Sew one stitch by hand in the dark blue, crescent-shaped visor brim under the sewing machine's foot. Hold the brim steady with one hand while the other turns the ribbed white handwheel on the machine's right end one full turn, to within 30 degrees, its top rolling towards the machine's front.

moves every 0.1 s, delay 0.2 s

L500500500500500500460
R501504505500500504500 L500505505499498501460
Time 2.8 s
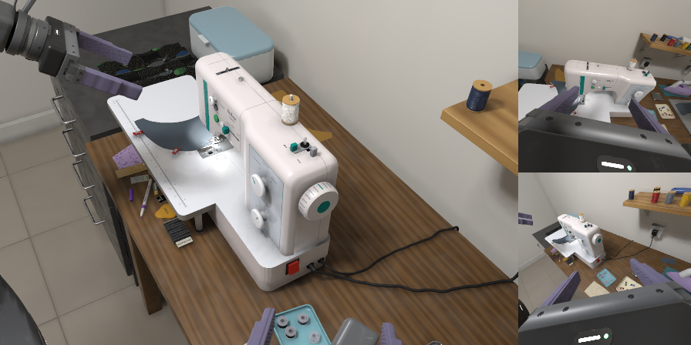C543 R519624324517556581598495483110e435555238 L447629447581554524531496405110e345556371

R503509513500501510500 L501514513498495503460
R506514520501501515500 L503521519497492504460
R507516524501501518500 L504525522497491505460
R507517524501501519500 L503526523497491506460
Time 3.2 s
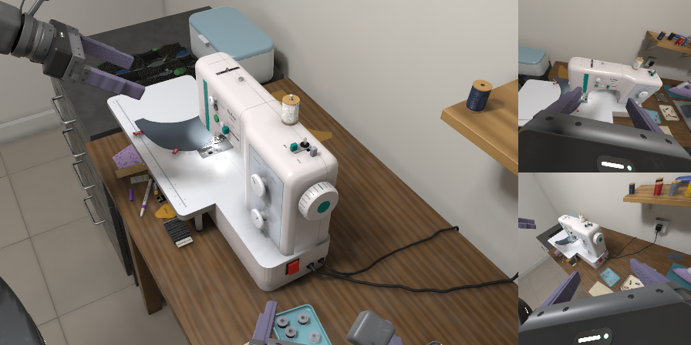C543 R520626328511558581598505483110e439554241 L448633450578557527536495407093e347555373

R506517524501501519500 L502526523496490506460
R506516524501501519500 L502526523496490505460
R506515524501501519500 L502526522497490505460
R506515524501502519500 L502526522497490505460
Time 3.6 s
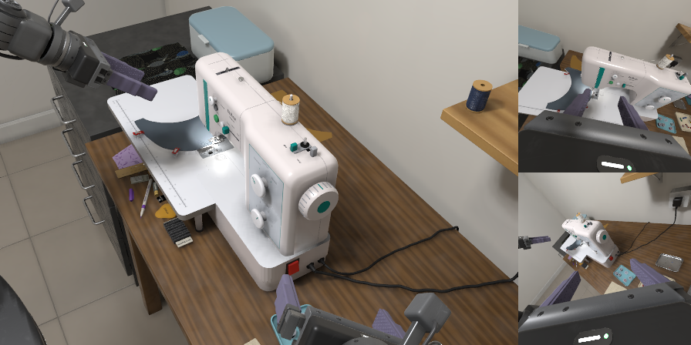C543 R523634339495558582592534482110e456552256 L449645461568565533549493413057e357553382

R506516523501502518500 L502525521497490505460
R505515523501501518500 L502526521497490505465
R505514524501501519500 L502526520497490506500
R505515524501501519500 L501526520496491506500
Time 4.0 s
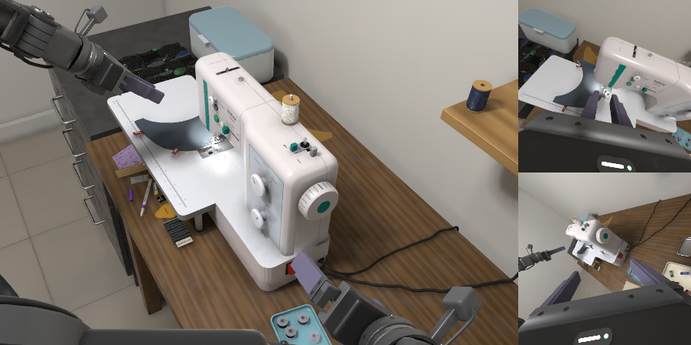C543 R526641350480553582578559481110e471556272 L450657471557572539562493422021e371552391

R505515524501501518500e529526516 L501526520496491505500
R505514524501502518500e529528508 L501526519497490505500
R505513524501502519500e528530505 L501526518497490505500
R505513525501501519500e527533505 L502527517497490505500
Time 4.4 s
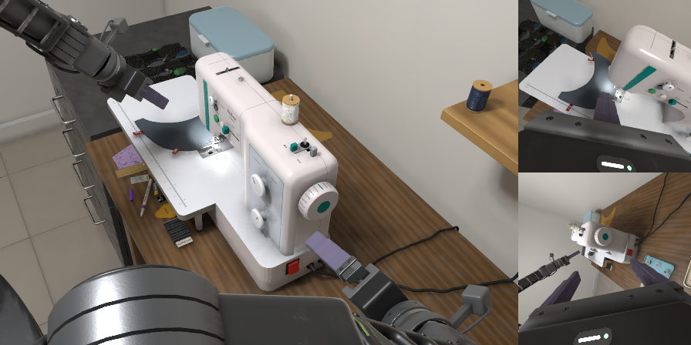C543 R529648361467545583557580480110e485566283 L452669480545579542573494432000e387555399

R505513525501501518500e526536504 L502528516497490506500
R504512525501502518500e523536504 L502527514497491505500
R504512525501502519500e521539504 L501524511498492504500
R502511526501501519500e519542505 L499519507498494503500
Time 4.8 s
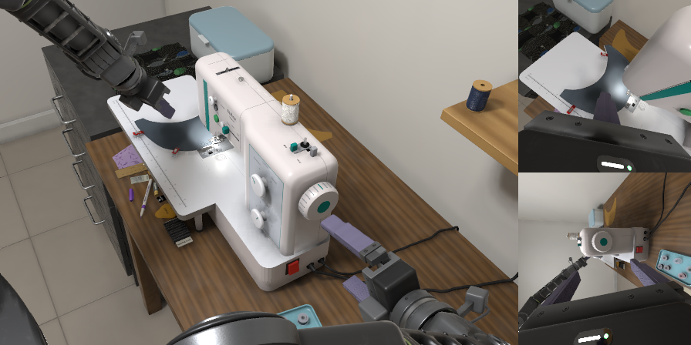C543 R531654373456532584531593480110e497581286 L453682488532584543583498444000e407562403

R502511526501501518500e516544505 L500513504498496502500
R501510527501502519500e513545505 L500508502499497502500
R500509527501502519500e510545507 L499504500
R498507526501502517500e505538510 L499501499
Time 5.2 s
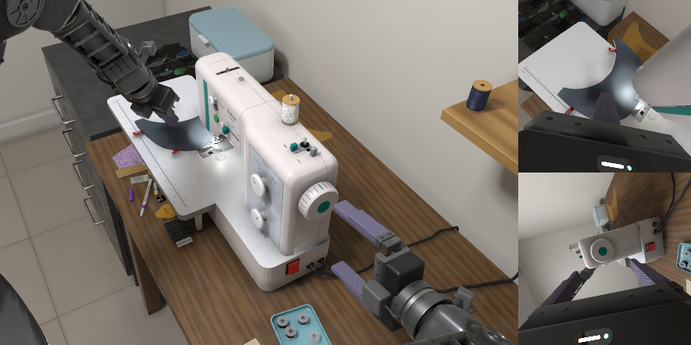C543 R532660385450518585503598481110e505599288 L453690491524587543587499451000e420570404

R495505524500502515500e503532509
R495502518500501512500
R496500512501501509500 L500499499
R496499508501501506500
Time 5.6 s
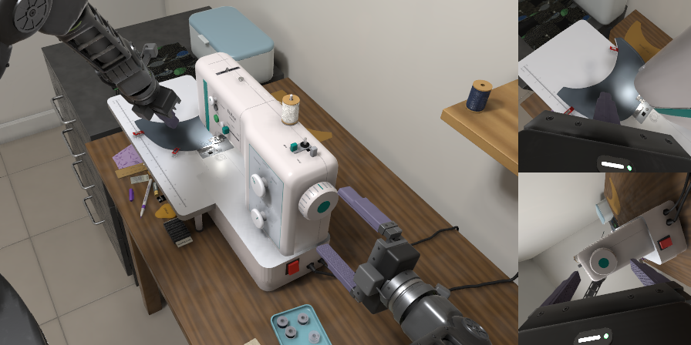C543 R531663396449504586477596482110e508616291 L453691491523587543588500452000e422571404

R497499503
R498499500
hold
R499499499500500500500
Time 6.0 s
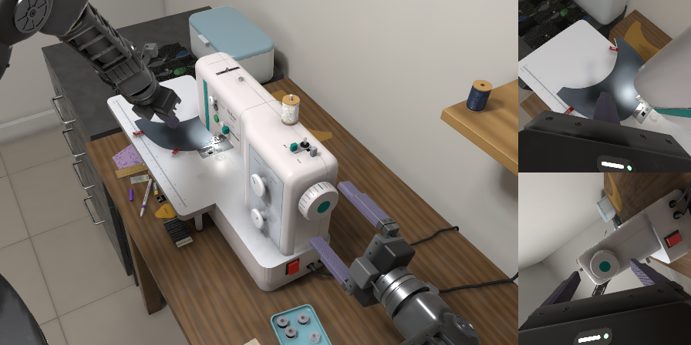C543 R530663399450500586470594483110e508620294 L453691491523587543588500452000e422572404

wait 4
R499498498 L499498499
hold
hold
L499499499
hold
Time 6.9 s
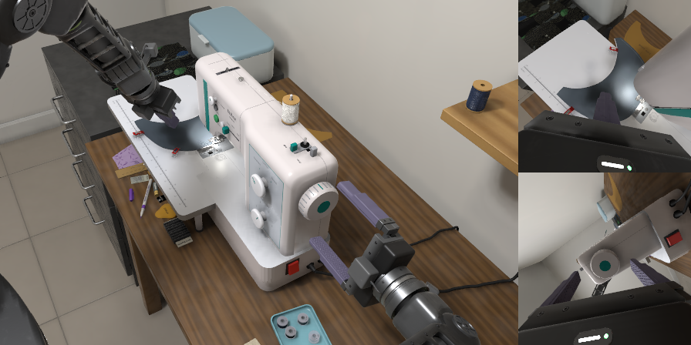C543 R530663399450500586470594482110e508619293 L453690491523587543588500452000e422571403

R497499502500500500460 L499501499
R493500511498500502460 L500506500
R489501519497500504460 L500512501
R490501518498500504500 L499512502
R493500511499500503460 L500509501
R497500504499500501461 L500506499
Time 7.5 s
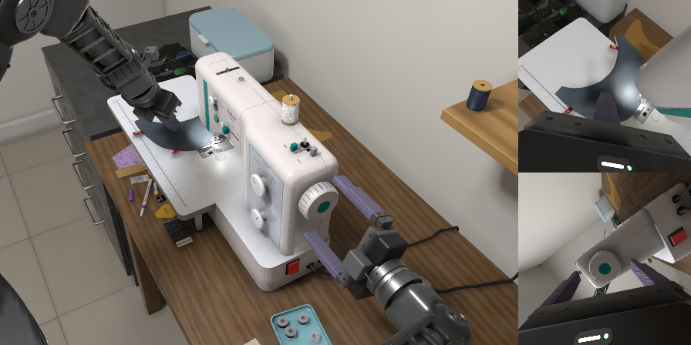C543 R528663403450501586467592480109e508620296 L453693492523587543588500452000e422573405

L499504499
R499499499 L500502499
hold
hold
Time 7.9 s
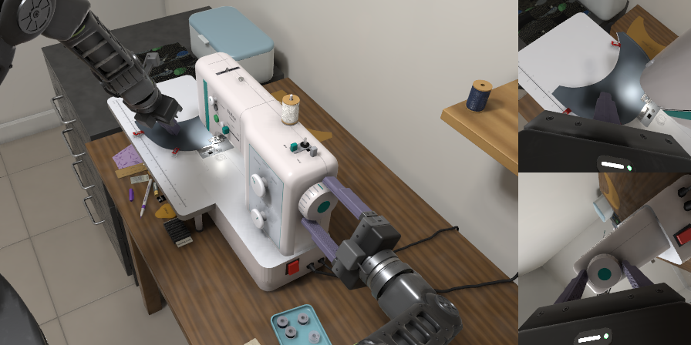C543 R526664407449500586465591479073e507620298 L453697492523587543588500452000e421574408

L499502499
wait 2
R499499499506500491500
R499499499512500480500
R499499499519500469500
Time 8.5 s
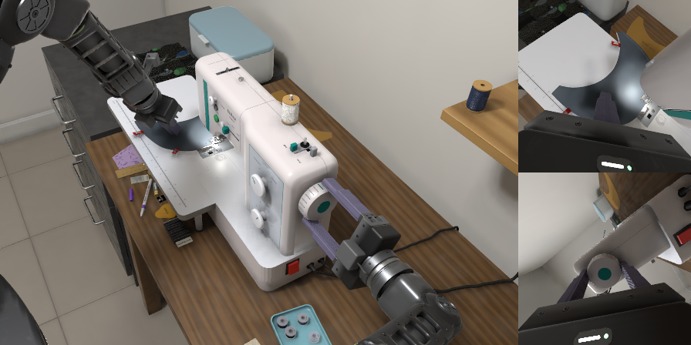C543 R526664407450500586466592480071e507620298 L453697492524587543588500452000e421574408

R499499499524500460500
R499499499526500457500
R499499499526500456500
R499499499526500456500
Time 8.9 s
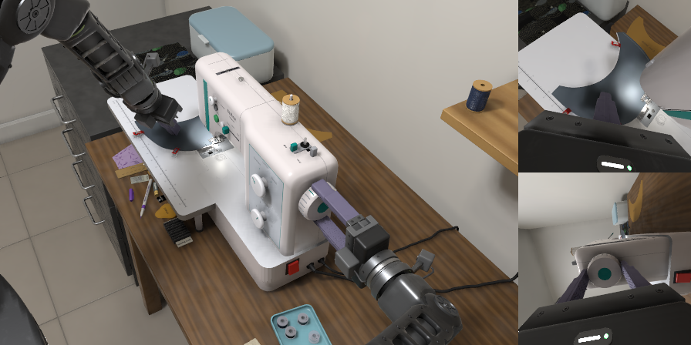C543 R526664407450500586517598510071e507621297 L453697492524587543588500452000e421574408

R499499499526500456500
R499499499526500456500
R499499499526500456500
R499499499526500456500
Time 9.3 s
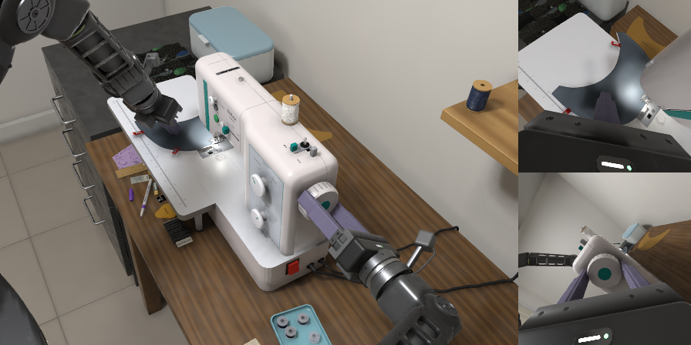C543 R526664407450500587572555542071e508623294 L453697492524587543588500452000e421574408

R499499499526500456500
R499499499526500456500
R499499499526500456500
R499499499526500456500
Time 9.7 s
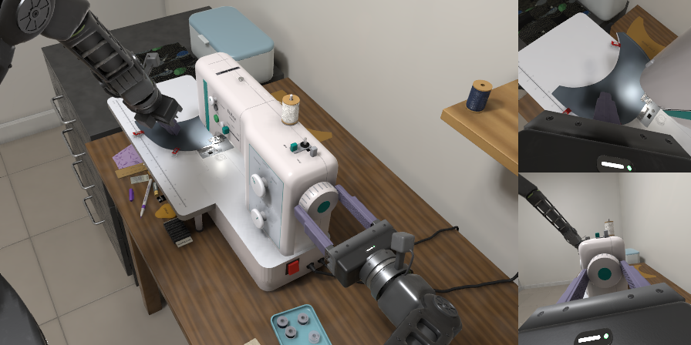C543 R526664407450500586585480549071e508626293 L453697492524587543588500452000e421574408

R499499499526500456500
R499499499526500456500
R499499499526500456500
R499499499526500456500
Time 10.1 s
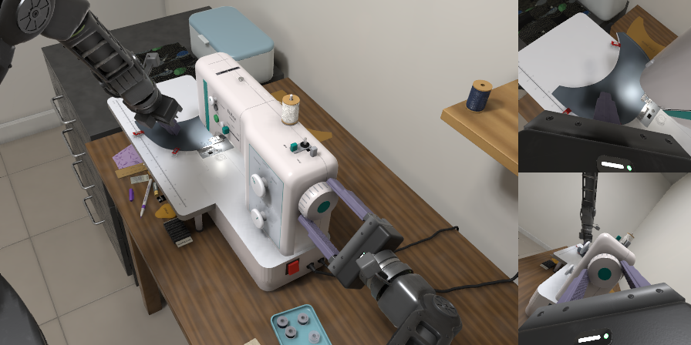C543 R526664407450500586548417528071e509628291 L453697492524587543588500452000e421574408

R499499499526500456500e499511495
R499499499526500456500
R499499499526500456500
R499499499526500456500
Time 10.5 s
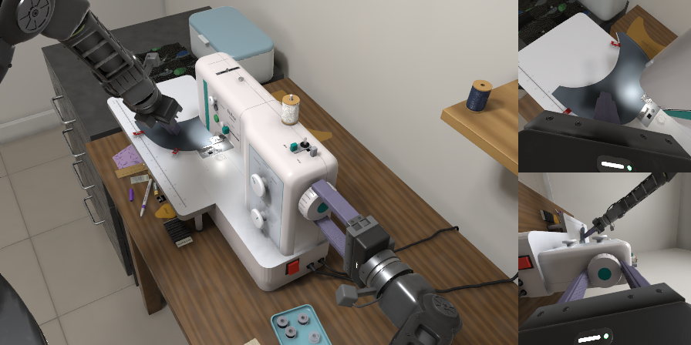C543 R526664407450500586483402490071e509632289 L453697492524587543588500452000e421574408

R499499499526500456500
R499499499526500456500
R499499499526500456500
R499499499526500456500
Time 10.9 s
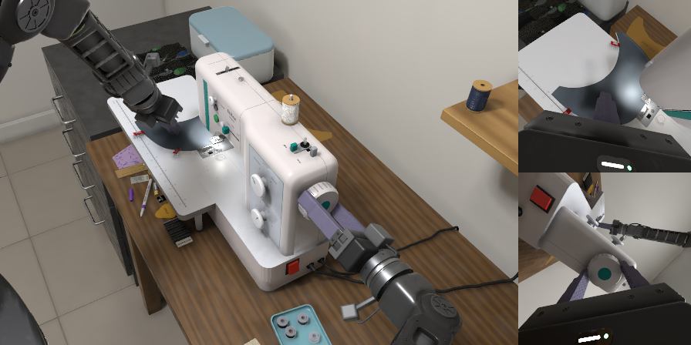C543 R526664407450500586428445458071e508635287 L454697492524587543588500452000e421574408

R499499499526500457500
R499499499526500456500
R499499499526500456500
R499499499526500456500
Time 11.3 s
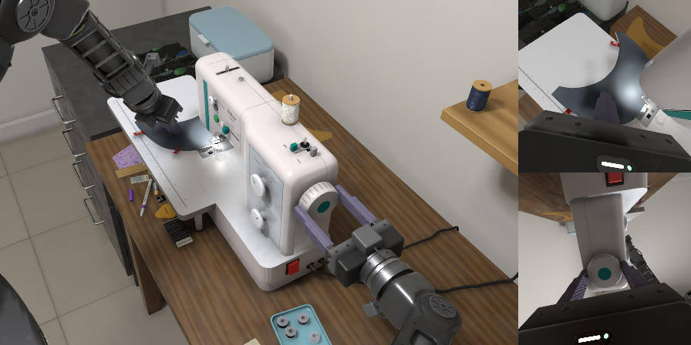C543 R526664407450500586415519451071e508639286 L454697492524587543588500452000e421574408

R499499499525500458500
R499499499521500466500
R499499499515500475500
R499499499508500487500
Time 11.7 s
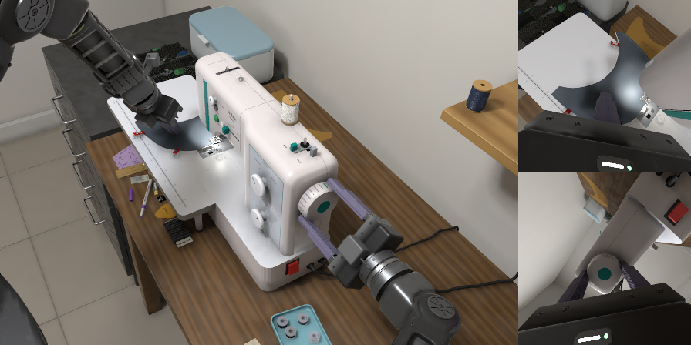C543 R526664407450501587449581470070e507643285 L454697492524587543588500452000e421574408

hold
hold
R499499499500500500540 L498496499500500500540
L498489498500500500540
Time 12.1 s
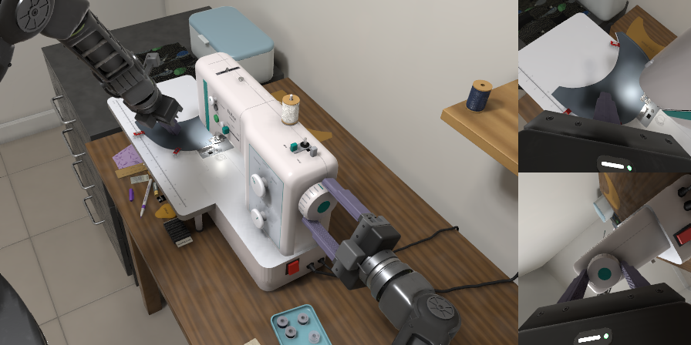C543 R526664407450500587464591479070e507644285 L454697492524587543588500452000e421574408

L497481495500500500540
L495475491500500500540
L494471489500500500540
L493469488500499501540
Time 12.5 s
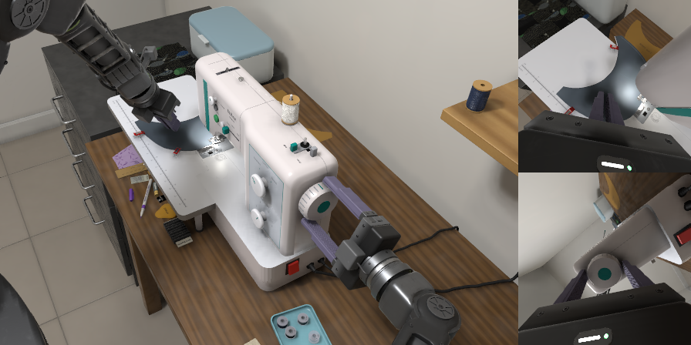C543 R526664407450500587464591479083e507644285 L453691491524587543588500452012e421572405

R501499496 L494471488500499501540
R503499492 L495473490500500500540
R508499484 L495478492500500500534
R512499477 L496483493
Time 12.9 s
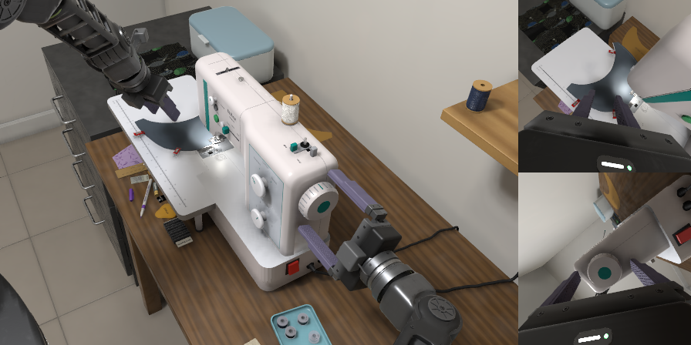C543 R527664406450500587464591479110e507644285 L450678486523587543588500452048e420564395

R514499473 L497488495
R514499474 L498491497
R512499479 L498495498
R508499485
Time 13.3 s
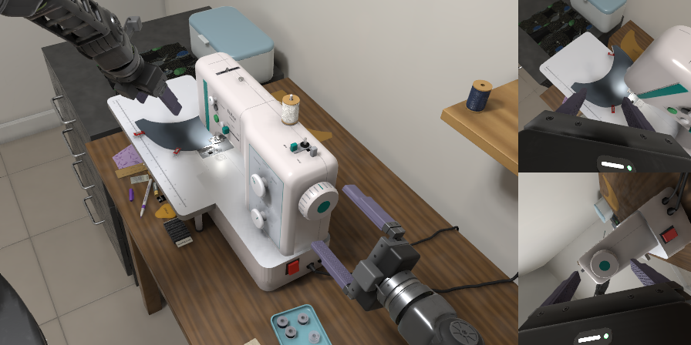C543 R533663396450500587464591479110e507644280 L449671483523587543588500452077e418560389

R502499492
R500500497
hold
hold
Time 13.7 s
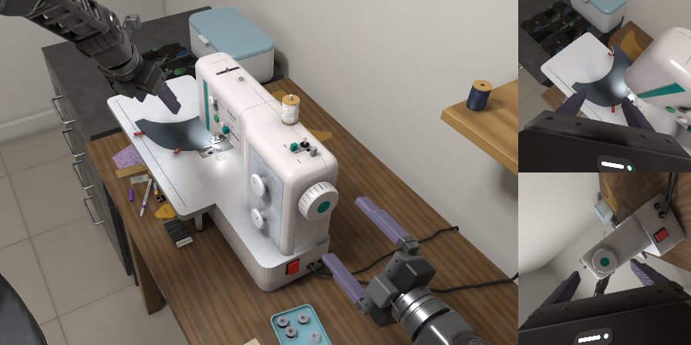C543 R536663390450500587464591479110e507643277 L449671483523587543588500453077e418559388

hold
hold
hold
hold
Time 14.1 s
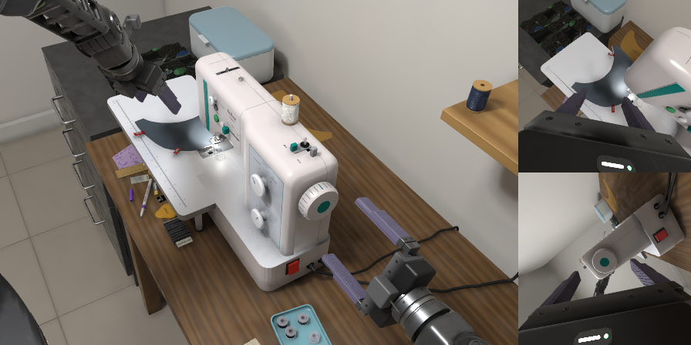C543 R536664390450500587464591479110e507643278 L449671483523587543588500453077e418559388

hold
hold
hold
hold
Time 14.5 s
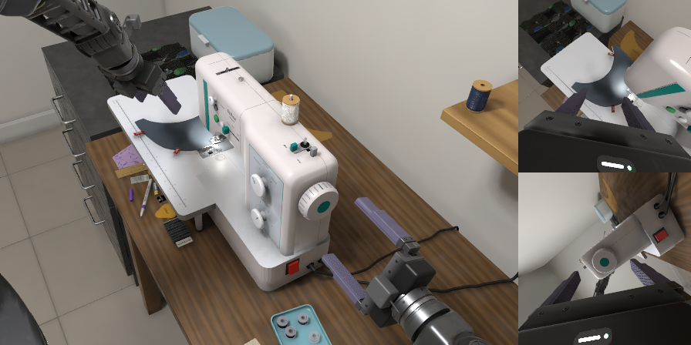C543 R536664390450500587464591479110e507643278 L449671483523587543588500453077e418559388

done
